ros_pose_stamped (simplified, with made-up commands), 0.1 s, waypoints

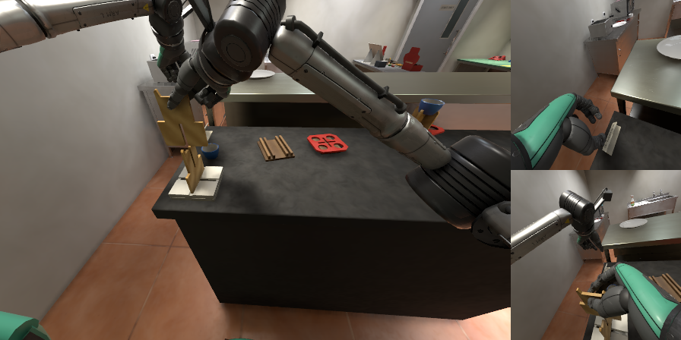R 444 212 1225, -2 78 -62, 100 4 1, 2, tips 15 38 125, 24 54 126, 6 55 125, -10 43 56, -22 42 51. L 681 289 1196, 23 -21 -95, -61 -79 2, 26, tips 15 -26 124, 24 -67 126, 6 -68 125, -10 -40 66, -22 -39 59. Base. Head 8 34. Camera 132 13 1332, 76 12 -64, 14 -99 -1
right_pose: {position: {x: 0.4442, y: 0.2118, z: 1.2254}, orientation: {x: -0.624, y: -0.650, z: -0.303, w: 0.310}}
right_gripper: {position: 0.0018}
right_thumb: {thumb_x: 0.0154, thumb_y: 0.0376, thumb_z: 0.1246}
right_index: {index_x: 0.0239, index_y: 0.0539, index_z: 0.1258}
right_middle: {middle_x: 0.0062, middle_y: 0.0548, middle_z: 0.1251}
right_ring: {ring_x: -0.0099, ring_y: 0.0430, ring_z: 0.0561}
right_little: {little_x: -0.0220, little_y: 0.0415, little_z: 0.0506}
left_pose: {position: {x: 0.6811, y: 0.2885, z: 1.1955}, orientation: {x: 0.936, y: -0.315, z: 0.146, w: 0.062}}
left_gripper: {position: 0.0261}
left_thumb: {thumb_x: 0.0148, thumb_y: -0.0263, thumb_z: 0.1242}
left_index: {index_x: 0.0240, index_y: -0.0674, index_z: 0.1256}
left_middle: {middle_x: 0.0061, middle_y: -0.0676, middle_z: 0.1252}
left_ring: {ring_x: -0.0098, ring_y: -0.0401, ring_z: 0.0658}
left_little: {little_x: -0.0216, little_y: -0.0395, little_z: 0.0591}
base: {forward: 0.0000, left: 0.0000, turn_left: 0.000}
head: {pan: 0.140, tilt: 0.594}

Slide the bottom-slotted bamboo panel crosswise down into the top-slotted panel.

right_pose: {position: {x: 0.4438, y: 0.2118, z: 1.2155}, orientation: {x: -0.621, y: -0.653, z: -0.301, w: 0.311}}
right_gripper: {position: 0.0000}
right_thumb: {thumb_x: 0.0163, thumb_y: 0.0479, thumb_z: 0.1214}
right_index: {index_x: 0.0222, index_y: 0.0481, index_z: 0.1232}
right_middle: {middle_x: 0.0061, middle_y: 0.0499, middle_z: 0.1231}
right_ring: {ring_x: -0.0100, ring_y: 0.0428, ring_z: 0.0559}
right_little: {little_x: -0.0216, little_y: 0.0415, little_z: 0.0510}
left_pose: {position: {x: 0.6809, y: 0.2885, z: 1.1956}, orientation: {x: 0.936, y: -0.315, z: 0.147, w: 0.060}}
left_gripper: {position: 0.0260}
left_thumb: {thumb_x: 0.0149, thumb_y: -0.0259, thumb_z: 0.1242}
left_ring: {ring_x: -0.0098, ring_y: -0.0400, ring_z: 0.0658}
left_little: {little_x: -0.0213, little_y: -0.0395, little_z: 0.0585}
base: {forward: -0.0002, left: -0.0001, turn_left: 0.001}
head: {pan: 0.132, tilt: 0.592}
